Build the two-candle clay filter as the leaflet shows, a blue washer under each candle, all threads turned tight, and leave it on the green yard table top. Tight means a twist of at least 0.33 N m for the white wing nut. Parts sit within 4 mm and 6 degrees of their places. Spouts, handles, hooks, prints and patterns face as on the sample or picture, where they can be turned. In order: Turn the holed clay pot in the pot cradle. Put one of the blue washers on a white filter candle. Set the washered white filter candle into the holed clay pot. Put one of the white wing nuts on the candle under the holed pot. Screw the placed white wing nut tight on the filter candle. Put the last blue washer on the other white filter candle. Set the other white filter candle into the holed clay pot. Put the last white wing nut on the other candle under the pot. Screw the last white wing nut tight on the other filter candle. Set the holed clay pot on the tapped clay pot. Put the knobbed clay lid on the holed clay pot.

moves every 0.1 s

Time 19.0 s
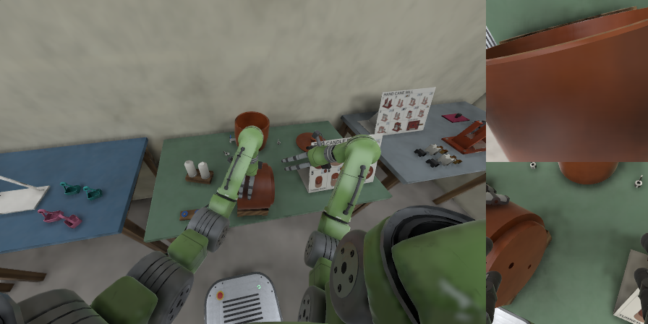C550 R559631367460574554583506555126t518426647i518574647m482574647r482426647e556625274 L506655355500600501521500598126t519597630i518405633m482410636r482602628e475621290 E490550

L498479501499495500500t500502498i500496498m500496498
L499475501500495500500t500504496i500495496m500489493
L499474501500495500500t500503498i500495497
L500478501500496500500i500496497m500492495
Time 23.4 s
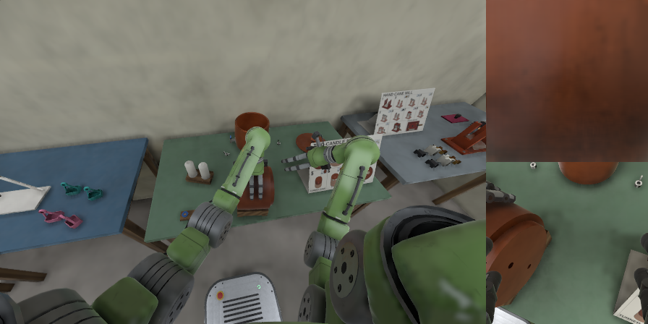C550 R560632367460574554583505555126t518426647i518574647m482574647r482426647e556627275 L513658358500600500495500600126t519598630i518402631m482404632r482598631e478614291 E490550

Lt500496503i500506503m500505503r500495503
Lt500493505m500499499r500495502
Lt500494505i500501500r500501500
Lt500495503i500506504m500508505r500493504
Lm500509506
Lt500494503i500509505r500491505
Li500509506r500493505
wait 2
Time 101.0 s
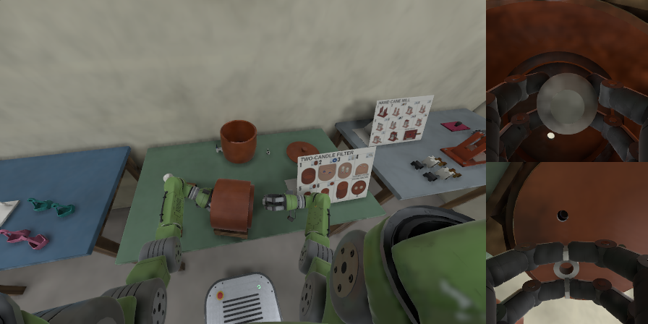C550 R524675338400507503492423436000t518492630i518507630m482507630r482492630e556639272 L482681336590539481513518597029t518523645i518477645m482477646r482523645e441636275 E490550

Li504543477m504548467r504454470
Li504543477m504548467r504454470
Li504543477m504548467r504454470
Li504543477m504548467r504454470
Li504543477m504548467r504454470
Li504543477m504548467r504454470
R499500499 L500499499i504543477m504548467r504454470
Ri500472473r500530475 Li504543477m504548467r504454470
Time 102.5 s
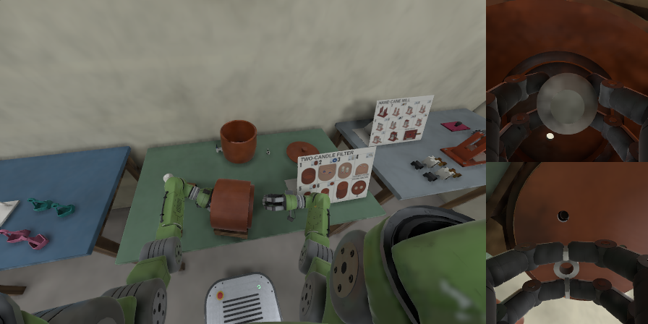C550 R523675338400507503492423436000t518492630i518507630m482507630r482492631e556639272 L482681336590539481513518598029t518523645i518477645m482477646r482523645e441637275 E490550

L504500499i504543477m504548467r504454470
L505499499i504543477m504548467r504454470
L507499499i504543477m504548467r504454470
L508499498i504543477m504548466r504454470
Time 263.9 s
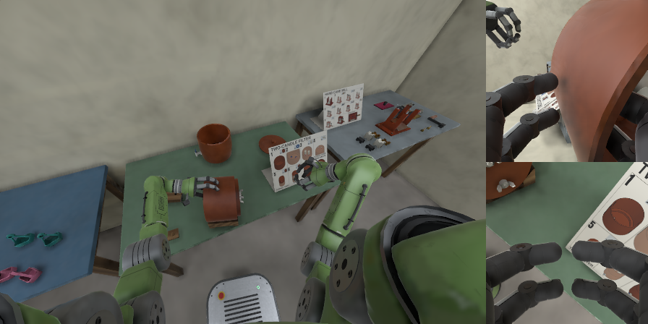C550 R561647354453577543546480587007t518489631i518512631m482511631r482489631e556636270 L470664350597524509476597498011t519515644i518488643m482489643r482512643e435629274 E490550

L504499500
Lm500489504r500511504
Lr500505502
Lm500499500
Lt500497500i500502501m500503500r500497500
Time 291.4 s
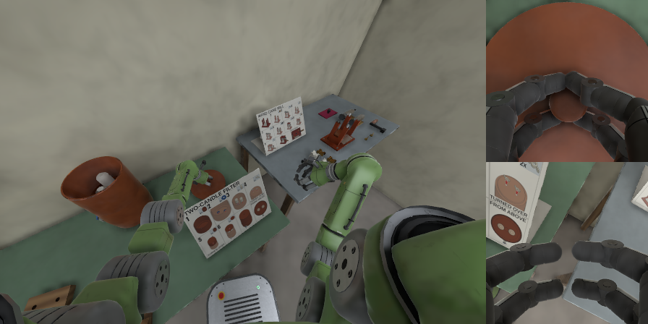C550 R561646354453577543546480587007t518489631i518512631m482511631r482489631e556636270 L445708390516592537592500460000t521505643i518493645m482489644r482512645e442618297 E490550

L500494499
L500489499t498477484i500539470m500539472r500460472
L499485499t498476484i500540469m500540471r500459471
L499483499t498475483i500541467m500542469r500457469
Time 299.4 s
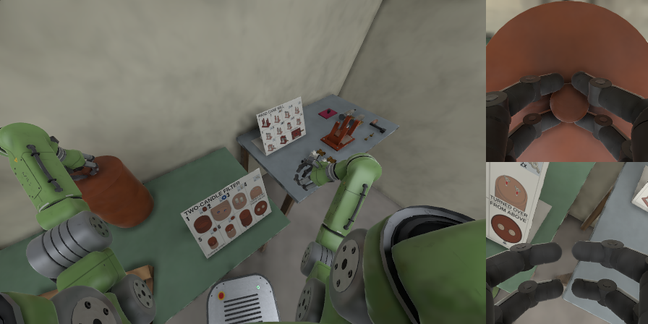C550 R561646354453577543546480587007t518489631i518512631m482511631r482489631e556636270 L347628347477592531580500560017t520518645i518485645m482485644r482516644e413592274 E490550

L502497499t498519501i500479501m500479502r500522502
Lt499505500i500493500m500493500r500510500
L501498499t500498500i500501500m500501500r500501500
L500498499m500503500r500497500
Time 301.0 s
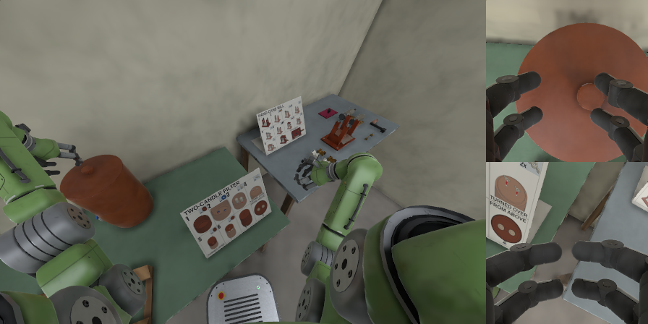C550 R561646354453577543546480587007t518489631i518512631m482511631r482489631e556636270 L339612343477592531580500560046t519531647i518469647m482469646r482531646e406584275 E490550

L460495476e476491495
L460496475e476491495
L461495476e476491495
L466495479e478494496
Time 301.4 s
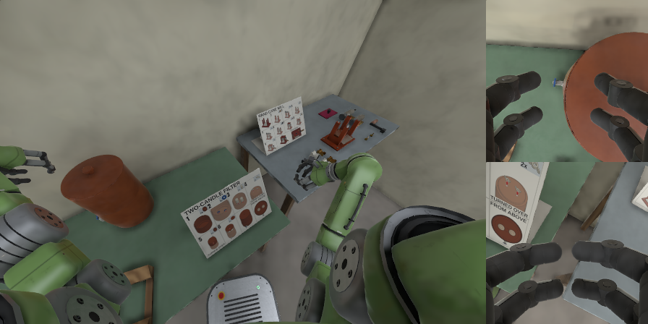C550 R561646354453577543546480587007t518489631i518512631m482511631r482489631e557636270 L322611334477592531580499560046t519531647i518469647m482469646r482531646e396580273 E490550

L474496484e482497497
L486497490e490499499
Le497500500
hold
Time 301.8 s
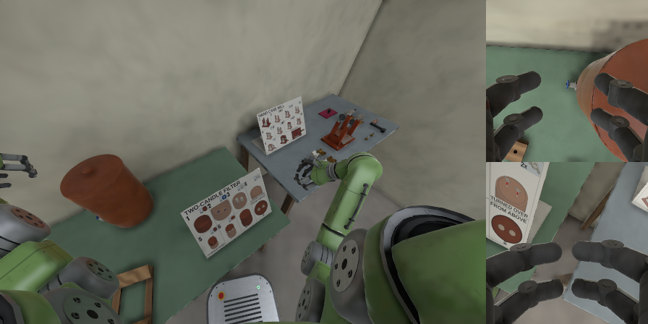C550 R561645354453577543546480587007t518489631i518512631m482511631r482489631e557636270 L314610329477592531580499560046t519531647i518469647m482469646r482531646e391578272 E490550

hold
hold
L501499499
B497497500
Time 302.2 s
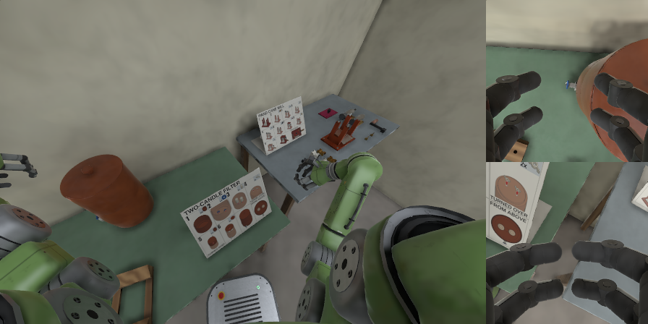C550 R561645354453577543546480587007t518489631i518512631m482511631r482489631e557636270 L314610330477592531580500560046t519531647i518469647m482469646r482531646e391579272 E490550

B490487501
B479475502
B471465503
B467461504
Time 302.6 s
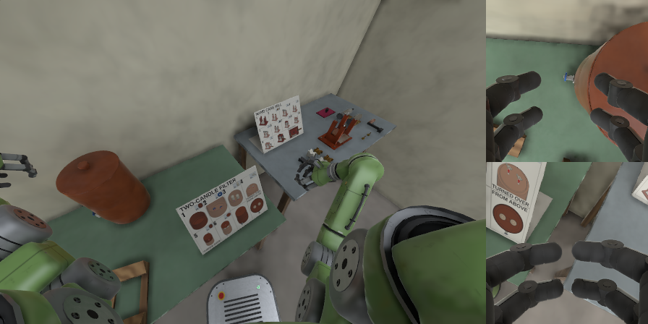C550 R563645353454578542546480587007t518489631i518512631m482511631r482489631e561635268 L316611329477592531580500560046t519531647i518469647m482469646r482531646e395579269 E490550

B469462504
B475470503
B486483501
hold
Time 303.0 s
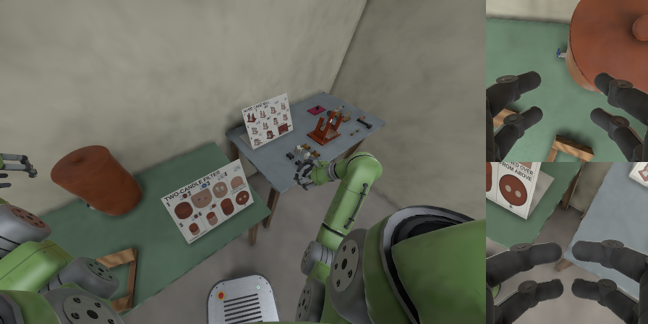C549 R559645356452577543546480587007t518489631i518512631m482511631r482489631e552636273 L313607330476592532580500560046t519531647i518469647m482469646r482531646e386579275 E490550

hold
hold
hold
hold
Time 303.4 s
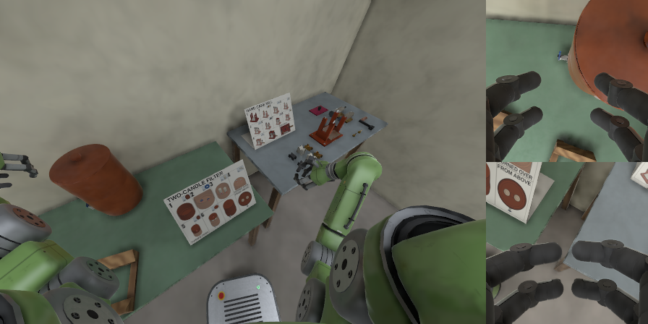C550 R562645354454578542545480587007t518489631i518512631m482511631r482489631e560635269 L315612329478592531580499560046t519531647i518469647m482469646r482531646e394579271 E490550

hold
hold
hold
hold
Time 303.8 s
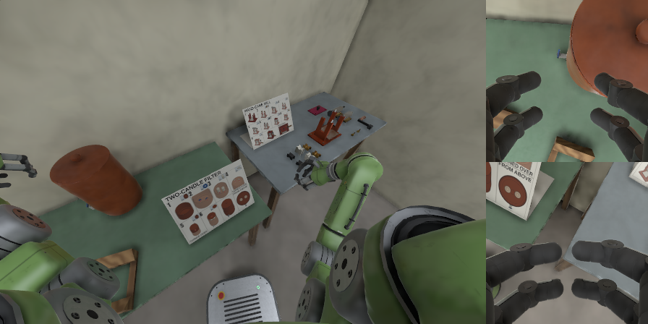C550 R560645355453577543546480587007t518489631i518512631m482511631r482489631e555636271 L314609330476592532580500560046t519531647i518469647m482469646r482531646e389579273 E490550

hold
E503500
E519500
E548500
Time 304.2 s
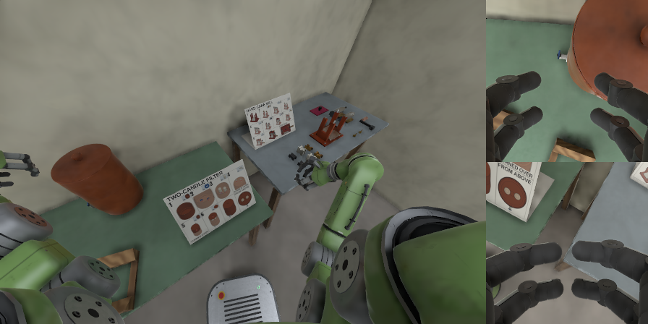C550 R563645353454578543547480586007t518489631i518512631m482511631r482489631e558636269 L316610333477592532581500558046t519531647i518469647m482469646r482531646e392579273 E491550

E579500
E599500
E598500
E575500
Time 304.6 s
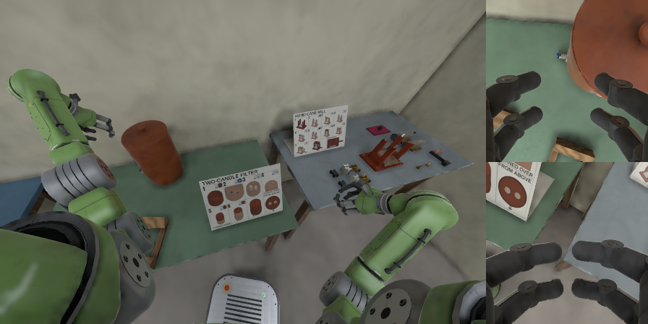C550 R601645324472577557574480564007t518489631i518512631m482511631r482489631e566636247 L362610390490592538596500527046t519531647i518469647m482469646r482531646e412579309 E511550

hold
hold
hold
hold
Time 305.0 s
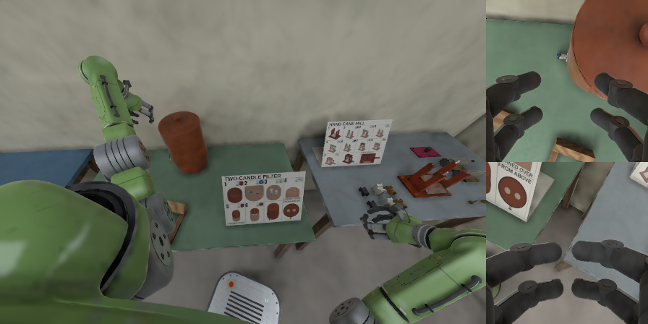C550 R613645308481577560583480552007t518489631i518512631m482511631r482489631e568636237 L387610409496592539599500512046t519531647i518469647m482469646r482531646e425579321 E520550

L501499498
hold
hold
L499507492499501500500i500501500m500501500
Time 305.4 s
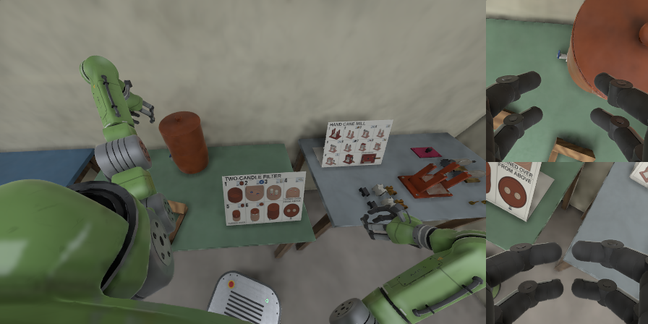C550 R613645308481577560583480552007t518489631i518512631m482511631r482489631e568636237 L387610409496592539599500512046t519531647i518469647m482469646r482531646e425579321 E520550

L497516485498502501500t500493499i500511498m500511498r500490498
L496527478497503501500t500498500i500502500m500502500r500498500
L495533473496504501500t500494499i500508499m500508499r500492499
L495538469495505500500t500501501i500497501m500497501r500502501
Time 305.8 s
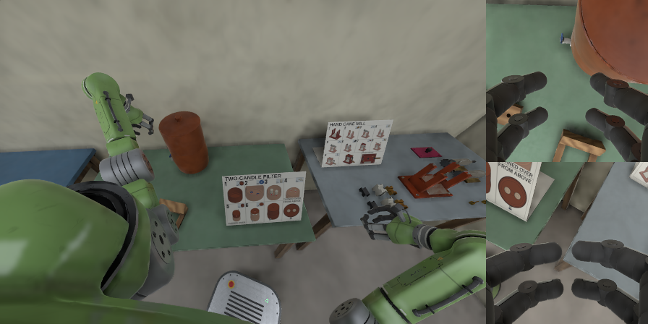C550 R613645308481577560583480552007t518489631i518512631m482511631r482489631e568636237 L385622400496594535600502507035t519527646i518475646m482475646r482525646e425586316 E520550

L495539468495505500500
L496539467494504500500
L496539467494504501500
L497538467494505501500
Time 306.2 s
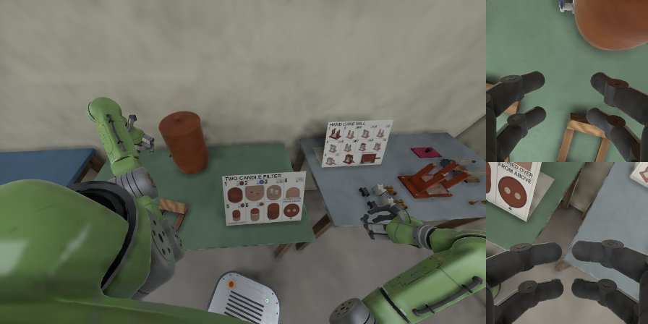C550 R613645308481577560583480552007t518489631i518512631m482511631r482489631e568636237 L383639387498596527600503500040t519528647i518472647m482472647r482528646e426597308 E520550

L497538466494505500500e504525483
L498538465494504500500
L498537465495504500500
L498536465495504500500
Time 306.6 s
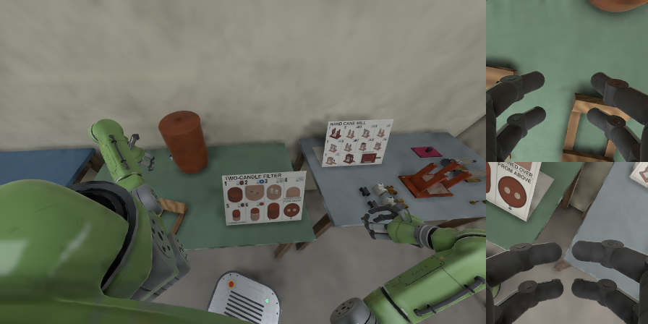C550 R613644308481578560583480552007t518489631i518512631m482511631r482489631e568635237 L382655372499598520600502493040t519528647i518472647m482472647r482528646e428606300 E520550

L499537464494504500500
L499536463494504500500
L500536463495504500500
L500535463495504500500
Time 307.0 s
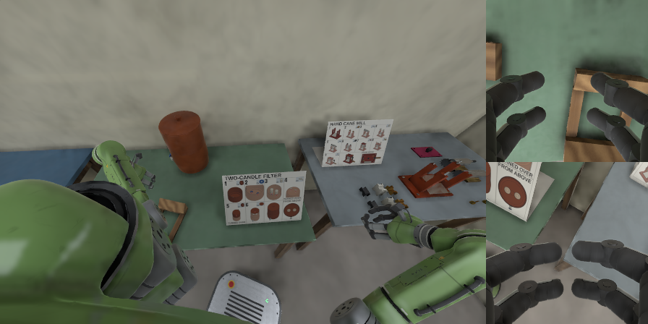C550 R613644308481577560583480552007t518489631i518512631m482511631r482489631e568635237 L382670357500599512599502487040t519528647i518472647m482472647r482528646e432614292 E520550

L501535463495504500500
L501534462495504500500
L501534461495504501500
L502533462495504501500
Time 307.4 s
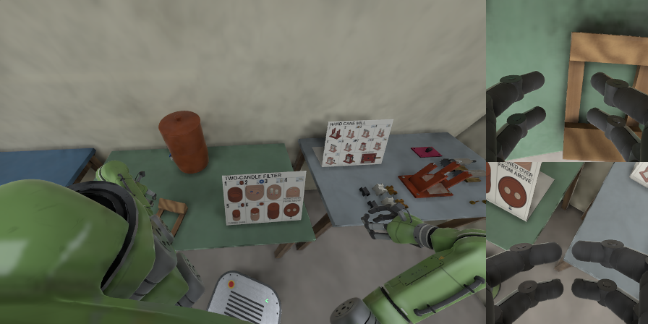C550 R613644308481577560583480552007t518489631i518512631m482511631r482489631e568635237 L382685341500600505598501481040t519528647i518472647m482472647r482528646e436621284 E520550

L502531465495504500500
L502525471496503500500
L502518477497502500500
L501509487
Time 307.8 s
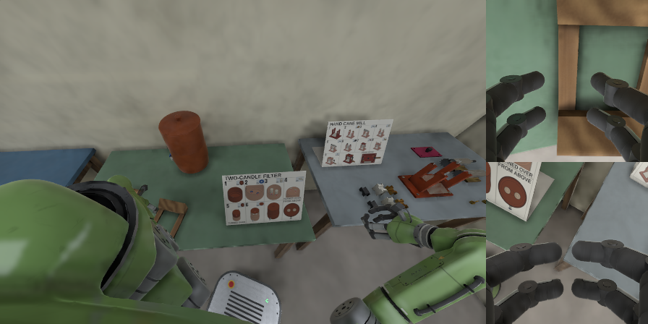C550 R613644308481577560583480552007t518489631i518512631m482511631r482489631e568635238 L383694331500600501597500477040t519528647i518472647m482472647r482528646e439626279 E520550

hold
hold
hold
hold
Re497495499 L500508499e499496501
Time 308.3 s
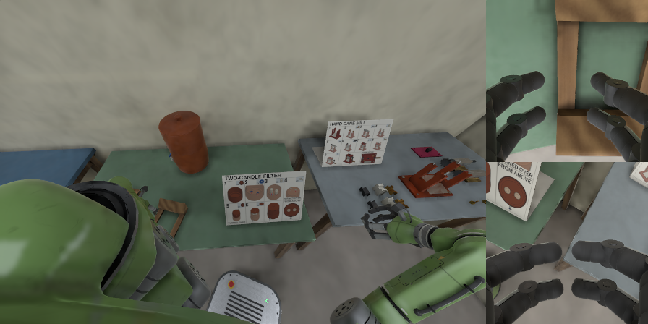C550 R613645308481577560583480552007t518489631i518512631m482511631r482489631e568635238 L383695330500600500597500477040t519528647i518472647m482472647r482528646e439626278 E520550

Re497494499 L500517499e498500502
L500525499
L500528499
L500527499
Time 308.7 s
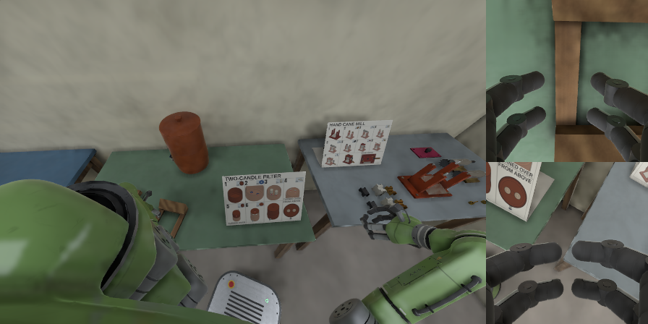C550 R613646308481577560583480552007t518489631i518512631m482511631r482489631e567635237 L383707330501600500597499477040t519528647i518472647m482472647r482528646e438629279 E520550

L500524499
L500519499
L500514499
L500509499
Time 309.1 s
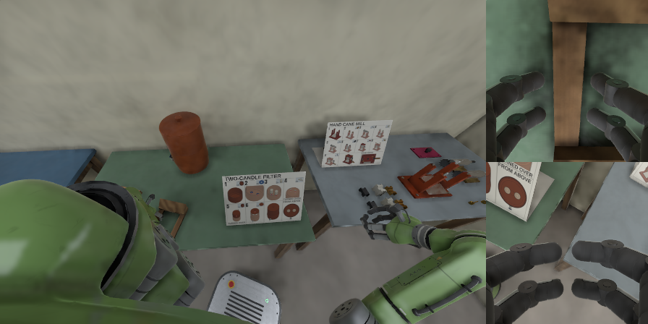C550 R613646308481577560583480552007t518489631i518512631m482511631r482489631e567635237 L383715330501600500597499477040t519528647i518472647m482472647r482528646e437631280 E520550

L501506499
L500502499
hold
hold
Lt500496499i500503500m500502500r500498500
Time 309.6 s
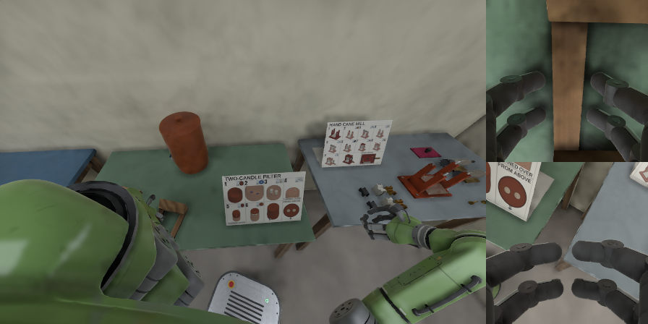C550 R613646308481577560583480552007t518489631i518512631m482511631r482489631e567635237 L383716330500600500597500477040t519528647i518472647m482472646r482528646e437631280 E520550

Lt500494499i500505500m500505500r500495500
hold
Lt500496500i500505500m500504500r500496500
L501501499t500496500i500505500m500504500r500496500
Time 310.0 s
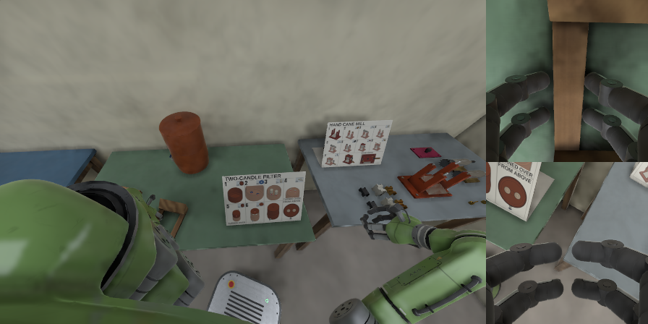C550 R613646308481577560583480552007t518489631i518512631m482511631r482489631e567635237 L383716330500600500597500477029t519522646i518477646m482476646r482523646e437631280 E520550

Lt500496500i500505500m500504500r500496500
Lt500501500i500505500m500504500r500496500
Li500505500m500504500r500495500
Li500501500m500504500r500501500
Lm500501500r500499500
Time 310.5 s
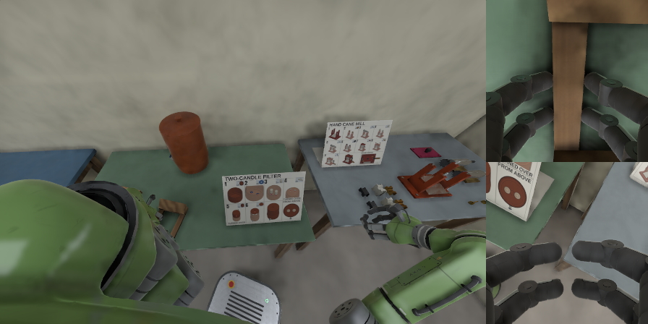C550 R613646308481577560583480552007t518489631i518512631m482511631r482489631e567635237 L383716330500600500597500477026t519522646i518480647m482480647r482521647e437631280 E520550

Lt500486495i500520492m500519492r500480492
Lt500473488i500537480m500536480r500462480
Lt500465481i500547467m500546468r500452468
Li500546468
Lt499468482m500545469r500454469
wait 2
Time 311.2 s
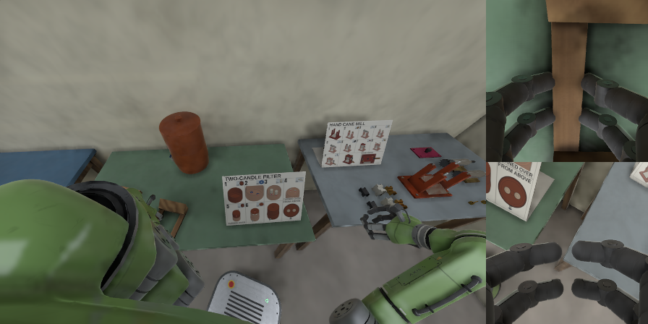C550 R613646308481577560583480552007t518489631i518512631m482511631r482489631e567635237 L383716330500600500597500477020t518518645i518482646m482483645r482519645e437631280 E520550

L499500501500496500500
L499500503500492500500
L498500507500487500500
L496500510500483500500
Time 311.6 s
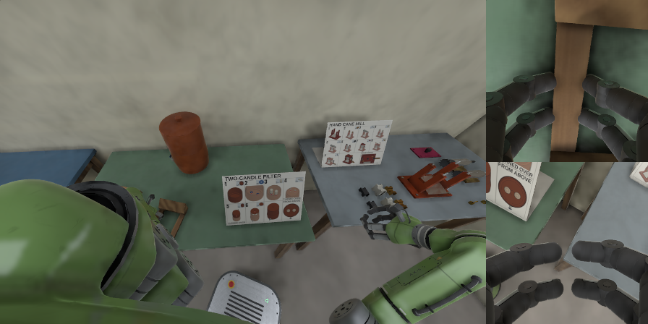C550 R613646308481577560583480552007t518489631i518512631m482511631r482489631e567635238 L382716331500600500599500487020t517520645i518484645m482482645r482518645e436631282 E520550

L495500512500480500500i500543471r500456471
L496500512500478500500
L496500513501478500500
L496500512501478500500
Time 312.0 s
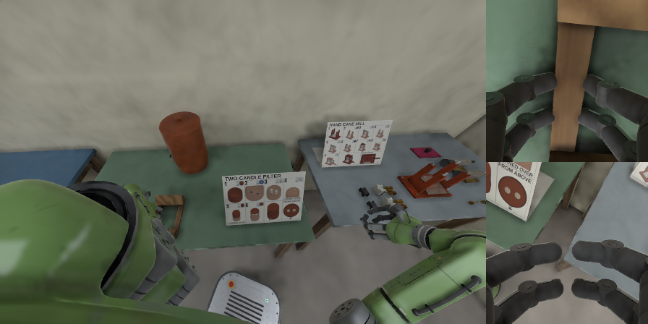C550 R613646308481577560583480552007t518489631i518512631m482511631r482489631e567635237 L381716336501600500599499513020t517520645i518484645m482482645r482518645e433629285 E520550

L495500512500478500500
L496500511500479500500
L496500510500482500500t502466482
L497500507500486500500
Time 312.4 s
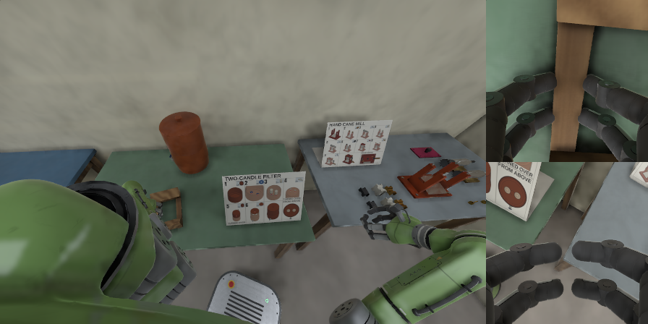C550 R613646308481577560583480552007t518489631i518512631m482511631r482489631e567635237 L380716340501600500592499538020t518520645i518484645m482482645r482518645e430627289 E520550

L498500505
hold
hold
hold
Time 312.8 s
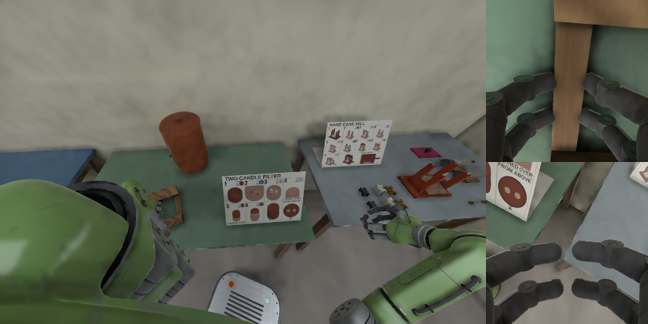C550 R613646308481577560583480552007t518489631i518512631m482511631r482489631e567635237 L379716341501600500590500543020t519520645i518484645m482482645r482518645e430627290 E520550

Lt500474487i499535480m499537479r499464480
L499500500500498500500t500491497i500513495m500514495r500486495
Lt500501500i500500501m500500501r500500501
Lt500501500i500499500m500499500r500501500
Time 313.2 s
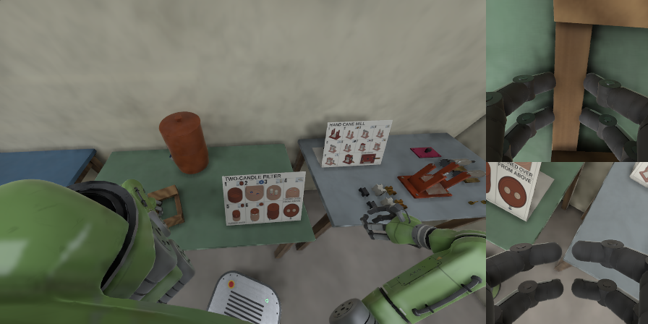C550 R613646308481577560583480552007t518489631i518512631m482511631r482489631e567635237 L379716341501600500590500544022t519521646i518483646m482481646r482520646e430627290 E520550

Lt500501500i500499500m500499500r500501500
Lt500501499i500498499m500498499r500501499
L500500499t500504500i500494500m500494500r500505500
Lt500506500i500491500m500493500r500506500
Lt500505501i500490501m500492501r500507501
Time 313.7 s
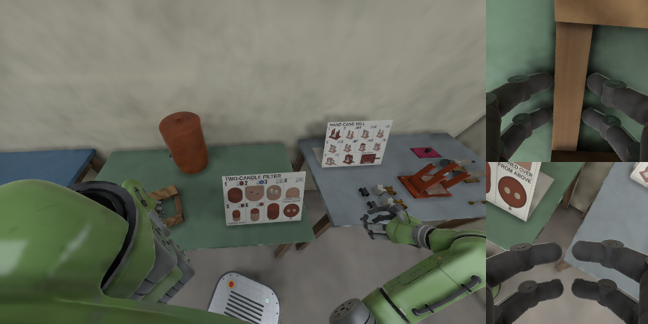C550 R613646308481577560583480552007t518489631i518512631m482511631r482489631e567635237 L379716341501600500589500545032t519526646i518478645m482477646r482524646e430627290 E520550

Lt500501501i500491501m500493501r500506501
Li500493501r500505501
Li500495501m500496501
L500498499i500497501
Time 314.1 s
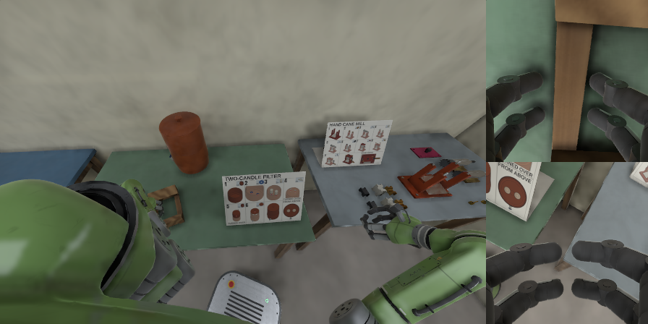C550 R613646308481577560583480552007t518489631i518512631m482511631r482489631e567635237 L379716341501600500589500545041t519527647i518470646m482471646r482529647e430627290 E520550

L500491499m500498501r500501500
L500482500i500501501m500501500r500498500
L500471500i500504500m500503500
L500465499r500497500
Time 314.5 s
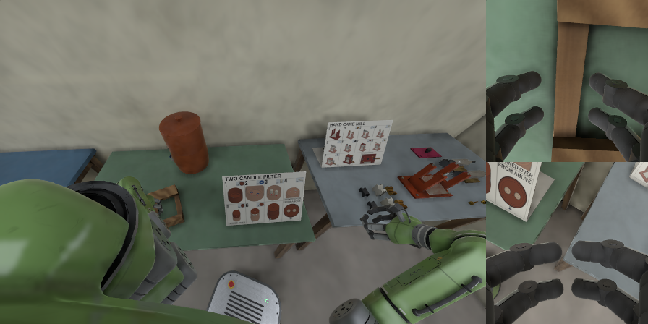C550 R613646308481577560583480552007t518489631i518512631m482511631r482489631e567635237 L380709341501600500589500545041t519527647i518470647m482470647r482529647e431625288 E520550

L500462499
L500463499500500500500
L500469499m500501500
L500476499
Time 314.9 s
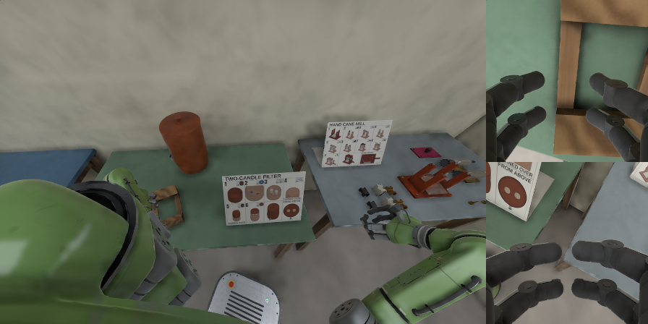C550 R613646308481577560583480552007t518489631i518512631m482511631r482489631e567635237 L379694341500600500589500545039t519527647i518472647m482472647r482527647e433620287 E520550

L500487499
hold
hold
hold
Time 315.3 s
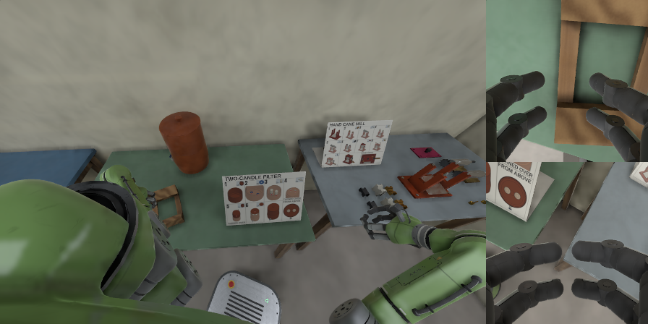C550 R613646308481577560583480552007t518489631i518512631m482511631r482489631e567635237 L379691341500600500589500545039t519527647i518472647m482473647r482527647e433619286 E520550

L500499499
Rt501494500i500505500m500506500r500494500 L500495499t500506500i500495500m500495500r500506500
Rt501488501i500511500m500511500r500489500 L500488499t500511500i500490500m500489500r500511500
Rt500484501i500515500m500516500r500484500 L500480499t500515500i500485500m500485500r500515500e501496499
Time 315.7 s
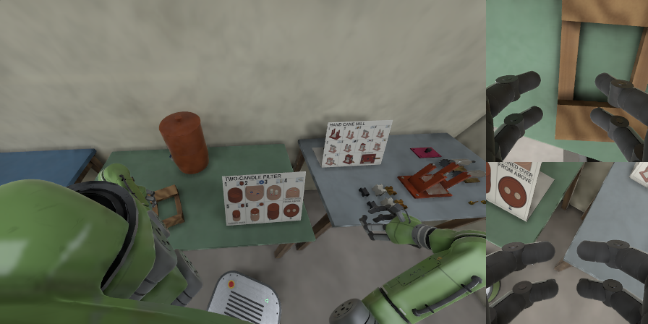C550 R613646308481577560583480552022t519481631i518518631m482518631r482482631e567635237 L379688341500600500589500545052t519534647i518466647m482467647r482534647e433618286 E520550

L500473499e501493499
L500468499e501491500
L501467499
L500470499
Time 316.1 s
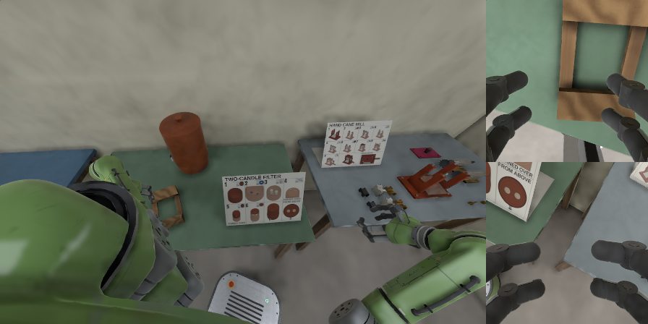C550 R613646308481577560583480552040t518472632i518527631m482528631r482472631e567635237 L379676341500600500589500545070t519543647i518457647m482458647r482542647e434616286 E520550

Rt500500499 L500476499
L500484499
hold
hold
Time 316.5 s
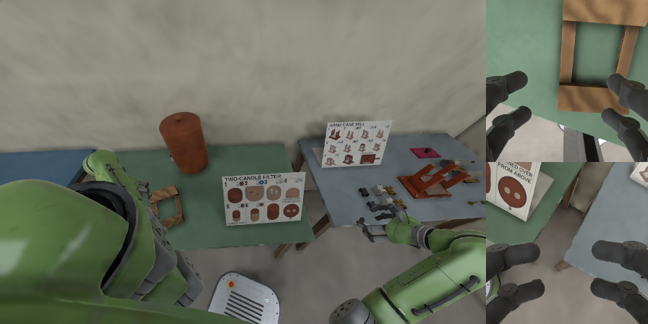C550 R613646308481577560583480552040t518472631i518528631m482528631r482472631e567635237 L379671341500600500589500545070t519543647i518457647m482458647r482542647e433612286 E520550

hold
hold
hold
R501500498
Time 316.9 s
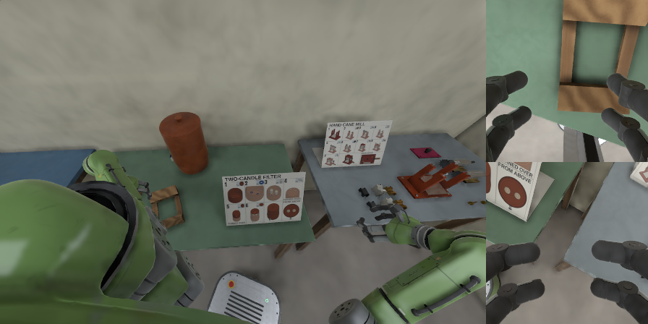C550 R613646308481577560583480552040t518472631i518528631m482528631r482472631e567635237 L379671341500600500589500545070t519543647i518457647m482458647r482542647e433612286 E520550

hold
hold
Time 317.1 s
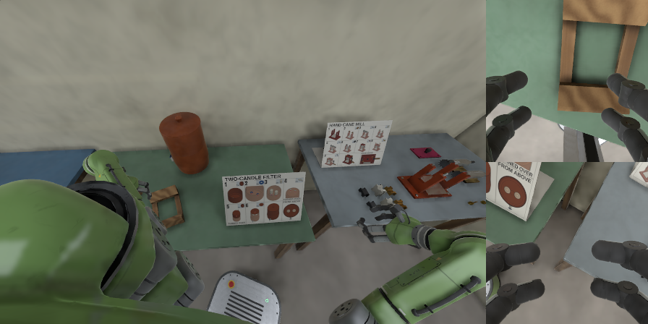C550 R613647308481577560583480552040t518472631i518528631m482528631r482472631e567635237 L379671341500600500589500545070t519543647i518457647m482458647r482542647e433612286 E520550

hold
hold
hold
hold
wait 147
done
